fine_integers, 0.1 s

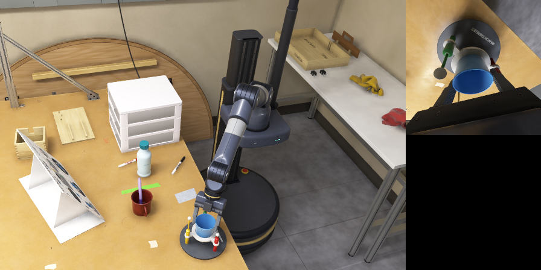R 594 -451 102, 29 -24 -93, 64 76 0, 78. Base. Camera 1549 -923 1407, -71 31 -63, 33 94 9
59414,-45075,10173,9529,26078,-1837,7800,0,0,0

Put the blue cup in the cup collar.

59435,-45028,10075,9500,26022,-1907,9000,-7,4,2
